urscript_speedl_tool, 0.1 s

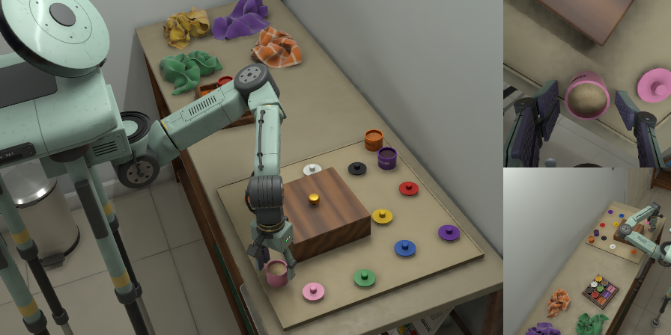R -83 1231 1052, 0 100 0, 82 0 -58, 68. Base. Camera 1290, -8 65 75, 99 12 0

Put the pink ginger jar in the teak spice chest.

speedl(in_tool([-0.002, 0.002, 0.014, 0.00, 0.00, 0.00]), a=5)
rq_move(110)
set_base([0.000, 0.000, 0.00])
